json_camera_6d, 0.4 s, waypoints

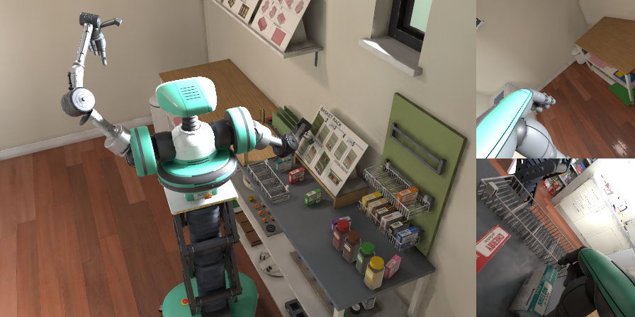R 251 -7 2423, -6 67 74, -90 28 -33, 69, tips 15 -10 123, 15 104 124, 6 43 74, -10 40 66, -22 39 59. L -570 -428 1865, 4 80 60, 32 56 -77, 96, tips 15 12 123, 21 -106 124, 4 -106 125, -13 -107 122, -28 -104 102. Base. Camera 1543, -4 -80 -60
{"right": {"position": [0.251, -0.007, 2.423], "rotation": [0.428, 0.684, -0.591, -0.902, 0.278, -0.331], "gripper": 0.069, "thumb": [0.015, -0.010, 0.123], "index": [0.015, 0.104, 0.124], "middle": [0.006, 0.043, 0.074], "ring": [-0.010, 0.040, 0.066], "little": [-0.022, 0.039, 0.059]}, "left": {"position": [-0.570, -0.428, 1.865], "rotation": [0.947, -0.220, 0.232, 0.318, 0.556, -0.768], "gripper": 0.096, "thumb": [0.015, 0.012, 0.123], "index": [0.021, -0.106, 0.124], "middle": [0.004, -0.106, 0.125], "ring": [-0.013, -0.107, 0.122], "little": [-0.028, -0.104, 0.102]}, "base": [0.000, 0.000, 0.000]}

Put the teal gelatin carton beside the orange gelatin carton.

{"right": {"position": [0.252, 0.006, 2.433], "rotation": [0.424, 0.690, -0.587, -0.904, 0.281, -0.323], "gripper": 0.069, "thumb": [0.015, -0.011, 0.123], "index": [0.015, 0.104, 0.124], "middle": [0.006, 0.044, 0.074], "ring": [-0.010, 0.041, 0.065], "little": [-0.021, 0.039, 0.059]}, "left": {"position": [-0.570, -0.428, 1.865], "rotation": [0.947, -0.220, 0.232, 0.318, 0.556, -0.768], "gripper": 0.096, "thumb": [0.015, 0.012, 0.123], "index": [0.021, -0.106, 0.124], "middle": [0.004, -0.106, 0.125], "ring": [-0.013, -0.107, 0.122], "little": [-0.028, -0.104, 0.102]}, "base": [0.000, 0.000, 0.000]}
